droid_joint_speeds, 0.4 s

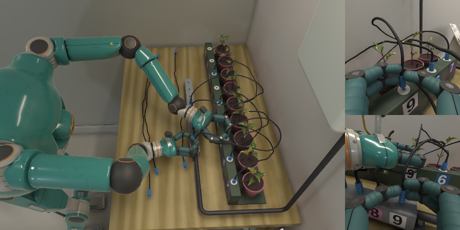R joints 114 37 -122 105 -13 -84 -142, 638 -37 70, 98 20 -6, 21 -97 15, 3, tips 0 -10 128, 12 10 130, -12 11 131. L joints 106 38 -103 71 129 32 55, 752 -49 114, 78 -63 -4, -63 -77 -14, 3, tips 0 10 128, 12 -9 130, -12 -11 131. Torso joints 400. Base. Camera 504 -645 1009, 4 62 -78, 100 -7 -1

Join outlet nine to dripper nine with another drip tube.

[0.00, -0.01, 0.00, 0.00, 0.00, 0.00, 0.00, 1.00, 0.000, 0.000, 0.000, 0.000, 0.000, 0.000, 0.000, 0.000, 0.000, 0.00, 0.00, 0.01, 0.00, 0.00, 0.00, 0.00, 1.00, 0.000, 0.000, 0.000, 0.000, 0.000, 0.000, 0.000, 0.000, 0.000, -0.001, 0.000, 0.000, 0.000]
